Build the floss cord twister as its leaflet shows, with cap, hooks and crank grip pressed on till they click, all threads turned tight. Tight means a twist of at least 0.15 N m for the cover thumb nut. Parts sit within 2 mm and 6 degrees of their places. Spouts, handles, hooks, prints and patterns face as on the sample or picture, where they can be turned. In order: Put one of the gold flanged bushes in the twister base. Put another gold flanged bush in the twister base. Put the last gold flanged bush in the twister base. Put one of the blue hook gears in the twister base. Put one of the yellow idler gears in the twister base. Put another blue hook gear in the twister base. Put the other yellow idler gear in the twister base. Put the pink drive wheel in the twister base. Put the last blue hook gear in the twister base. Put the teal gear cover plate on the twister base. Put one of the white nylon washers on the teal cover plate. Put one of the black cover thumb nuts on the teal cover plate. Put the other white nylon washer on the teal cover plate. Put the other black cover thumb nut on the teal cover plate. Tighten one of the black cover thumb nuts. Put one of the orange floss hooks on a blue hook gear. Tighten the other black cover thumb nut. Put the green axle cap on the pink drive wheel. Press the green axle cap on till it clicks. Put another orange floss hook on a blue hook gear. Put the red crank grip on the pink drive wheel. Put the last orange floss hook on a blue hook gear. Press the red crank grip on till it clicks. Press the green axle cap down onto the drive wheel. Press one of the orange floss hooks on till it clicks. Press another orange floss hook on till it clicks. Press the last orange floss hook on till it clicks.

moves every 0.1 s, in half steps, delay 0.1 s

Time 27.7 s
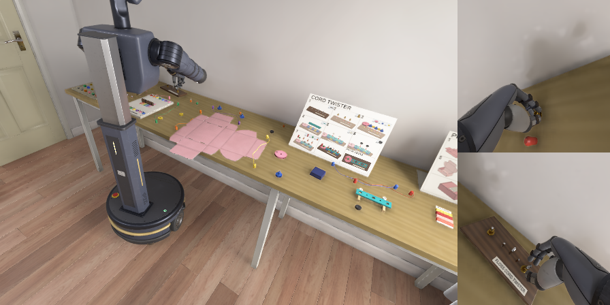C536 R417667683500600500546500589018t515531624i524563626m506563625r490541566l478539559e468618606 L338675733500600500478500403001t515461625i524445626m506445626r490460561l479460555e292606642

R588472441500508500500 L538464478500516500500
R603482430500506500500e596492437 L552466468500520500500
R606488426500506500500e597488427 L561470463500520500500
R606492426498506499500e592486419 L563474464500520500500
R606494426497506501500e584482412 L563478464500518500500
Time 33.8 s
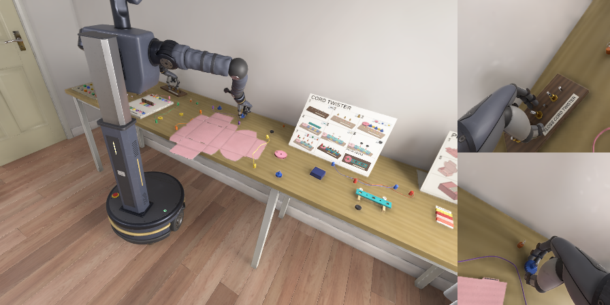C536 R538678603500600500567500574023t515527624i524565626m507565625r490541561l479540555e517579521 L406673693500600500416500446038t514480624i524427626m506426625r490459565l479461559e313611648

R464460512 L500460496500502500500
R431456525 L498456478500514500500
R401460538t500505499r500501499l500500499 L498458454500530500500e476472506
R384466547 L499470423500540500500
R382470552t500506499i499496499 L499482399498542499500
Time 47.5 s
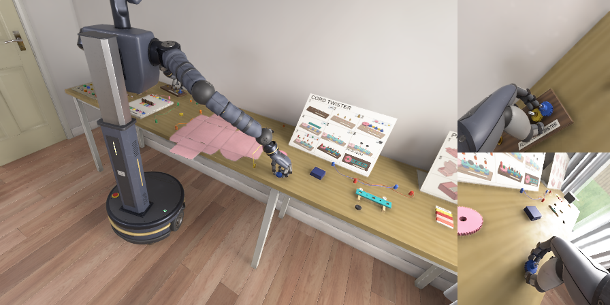C536 R575679459500600500598500479023t515528624i524566625m506566625r491540562l479539556e482592474 L417675684500600500433500426036t515479624i524428626m507427625r490459563l478461558e322619645

Rm500497499r500501498l500501498 Lr500500502l500500502
R500492500 L500496500i499500500r500500502
R500480500i500499500r499501499 L500492500r500500502
R499460504 L499488502
R497438509 L497488501r500501501
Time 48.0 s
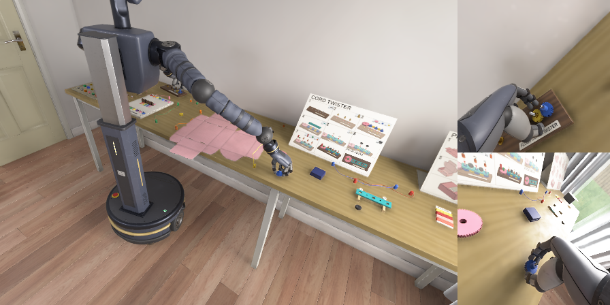C536 R575675459500600500598500479023t515528624i523566625m506566625r490541560l479540554e482588473 L417674684500600500433500426037t515479624i523427626m507427625r490459566l478461560e322618645

R492416533 L497486501
R487404559 L500484500
R479410586499500502500 L500480500
R475426602t500505499e493406508 L500478500
R471442613r500501499e486440503 L500478500
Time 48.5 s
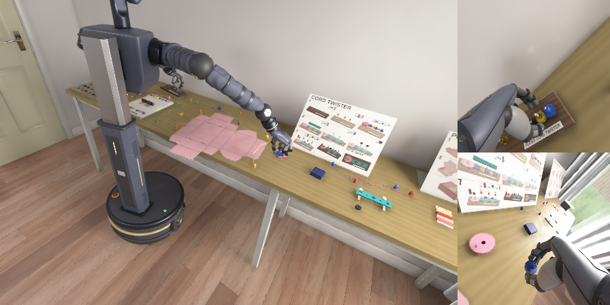C536 R571653476500600499598500480023t515528624i524566625m507566625r490541560l479540554e480562472 L417669684500600500433500426037t515479624i523427626m507427625r490460566l478461560e321616646

R467452618 L501476498499500502500
R464462619 L502476490499502502500
R464470621 L503478480500504500500
R461476622 L507484469500506500500
R457480623502498501500 L508486460500506500500
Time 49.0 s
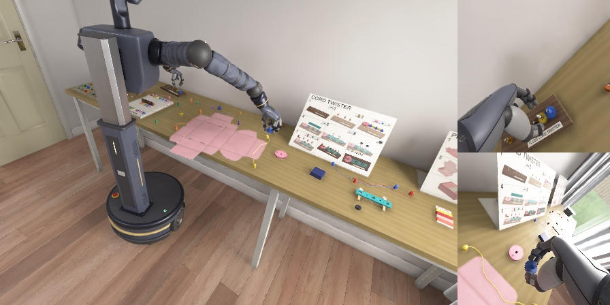C536 R561643508500600499598500479023t515528624i524566625m507566625r490542559l479540554e479556473 L417664680500600500431500428037t515479624i523427626m507427625r490460566l478461560e321615647

R455484622502492501500e520508510 L511490453500506500500
R453488621502488501500e529514515 L509494452500506500500
R451490620500486500500e538514523 L510496450500506500500
R451492620500486500500e546514530 L509498452500504500500
R448494622499484502500e553516537 L511500453500504500500
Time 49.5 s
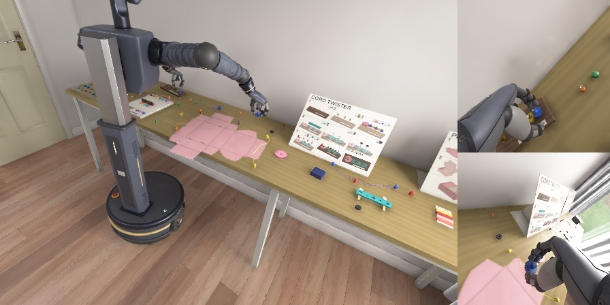C536 R548640540501600500599499489023t515528624i524566625m507566625r490542559l479540554e487559478 L420662668500600501427500431037t515479624i523427626m507427625r490460566l478461560e321616646

R445496618501482503500e555522542 L511498453498506499500
R443498618502482501500 L512498451498506499500
R442498617500482500500 L512498451500504500500
R440502616500480500500 L510502450499504502500
R438502616500478500500 L511500453500506500500
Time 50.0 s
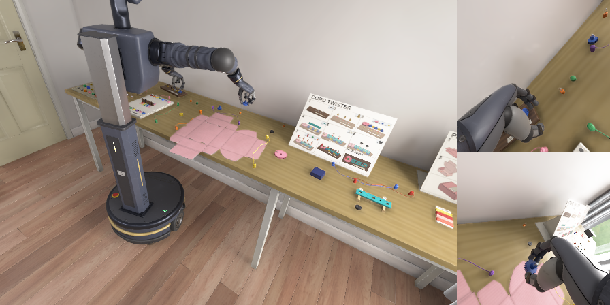C536 R533639572500600500600500506023t515528624i524566625m507566625r490542559l479540554e503565493 L423662655500600500424500435037t515479624i523427626m507427625r490460566l478461560e324619645

R437502613500478500500 L511500453500506500500e513506499
R435504612499478502500 L509500452e515504499
R433506612501478503500 L509502452500504500500
R429506610502478501500 L511502453500506500500
R426506607500478500500 L512502451
